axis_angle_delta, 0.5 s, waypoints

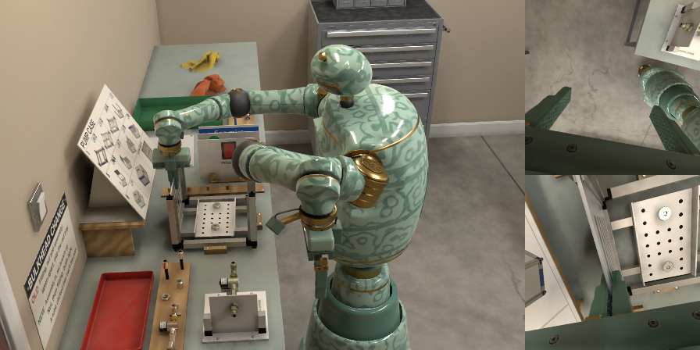R 582 -127 164, 0 0 -100, -100 3 0, 3. L 228 579 386, 0 0 -100, 0 -100 0, 110. Base. Camera 361 1513 1187, -3 -85 -52, -100 5 -3

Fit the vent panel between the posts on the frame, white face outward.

right position: 0.0 0.0 -0.1; rotation: 0.76 -0.63 -0.15 0.5; gripper: 3.1
left position: -0.1 0.0 0.0; rotation: 0.21 -0.97 -0.08 0.2
base: 0.0 0.0 0.0
